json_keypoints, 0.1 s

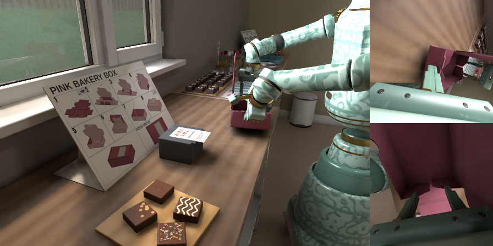R 471 -53 77, 1 0 -100, 100 1 1, 60. L 485 266 96, 20 -65 -74, 1 -75 66, 0. Base. Camera 532 1109 425, 19 -90 -39, -98 -20 0
{"right": {"points": [469.4, -53.1, 197.1, 430.7, -54.1, 76.7, 510.9, -52.9, 77.6]}, "left": {"points": [460.5, 343.2, 184.4, 485.1, 258.3, 102.7, 484.9, 273.3, 89.5]}, "base": [0.0, 0.0, 0.000]}

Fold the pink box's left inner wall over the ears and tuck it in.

{"right": {"points": [470.1, -52.7, 189.0, 430.0, -53.8, 69.1, 509.6, -52.5, 68.9]}, "left": {"points": [461.4, 321.0, 192.3, 486.1, 226.1, 120.8, 485.9, 251.8, 95.6]}, "base": [0.0, 0.1, 0.000]}
